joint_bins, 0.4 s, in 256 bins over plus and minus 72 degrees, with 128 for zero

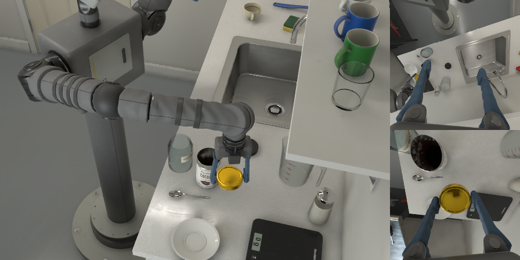R joints 113 3 -123 48 -84 101 -130, 670 -54 169, 1 0 -100, 71 70 1, 84. L joints -7 147 51 85 -94 154 156, 324 241 538, 0 0 -100, 0 100 0, 124. Camera 1121 -766 1276, -43 52 -73, 76 65 2

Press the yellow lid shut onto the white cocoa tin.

137 137 136 169 128 116 162 143 128 128 128 128 128 128 128 255
